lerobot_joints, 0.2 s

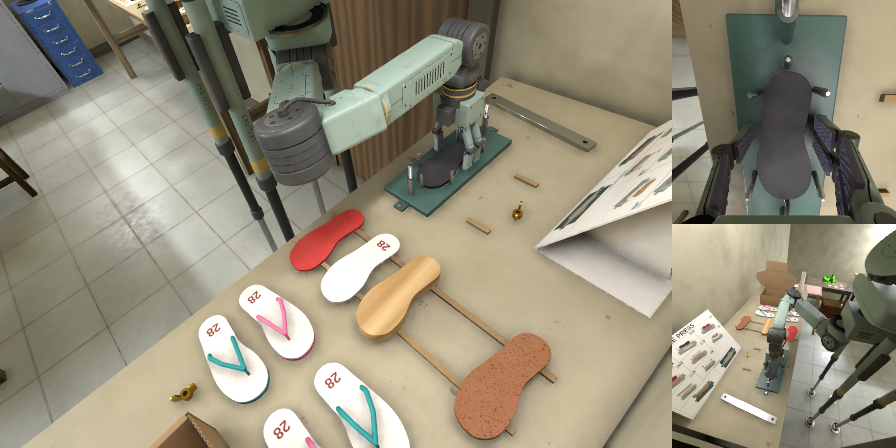R joints 45 101 -82 137 -77 87 3, 517 139 33, 0 1 -100, 100 0 0, 73. Torso joints 618. Base. Camera 917 -437 632, -57 33 -76, 66 74 -17
{"j1.pos": 44.7, "j2.pos": 100.5, "j3.pos": -82.2, "j4.pos": 137.5, "j5.pos": -77.5, "j6.pos": 87.1, "j7.pos": 3.2, "grip.pos": 61, "t1.pos": 618.1, "forward.pos": 0.0, "left.pos": 0.0, "turn_left.pos": 0.0}

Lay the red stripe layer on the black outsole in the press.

{"j1.pos": 44.8, "j2.pos": 100.6, "j3.pos": -82.2, "j4.pos": 137.5, "j5.pos": -77.4, "j6.pos": 87.1, "j7.pos": 3.2, "grip.pos": 63, "t1.pos": 618.1, "forward.pos": -0.2, "left.pos": -0.1, "turn_left.pos": 0.0}
